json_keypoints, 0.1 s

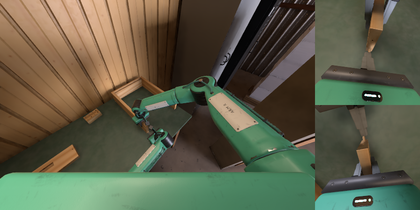R 534 112 868, 1 -1 -100, -70 71 -1, 22. L 473 56 829, 49 50 -71, 70 -71 -2, 0. Base. Head 0 50. Camera 133 0 1573, 64 0 -77, 0 -100 0
{"right": {"points": [533.1, 112.4, 987.9, 548.6, 96.8, 868.1, 519.3, 126.8, 867.7]}, "left": {"points": [414.1, -4.4, 914.4, 479.7, 48.7, 828.4, 465.6, 63.0, 828.9]}, "base": [0.0, 0.0, 0.000], "head": [-0.001, 0.873]}

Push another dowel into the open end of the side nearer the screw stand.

{"right": {"points": [533.7, 112.4, 988.4, 541.1, 105.3, 868.4, 526.9, 119.8, 868.4]}, "left": {"points": [407.6, -12.0, 918.3, 474.2, 41.7, 833.6, 460.2, 56.0, 834.0]}}
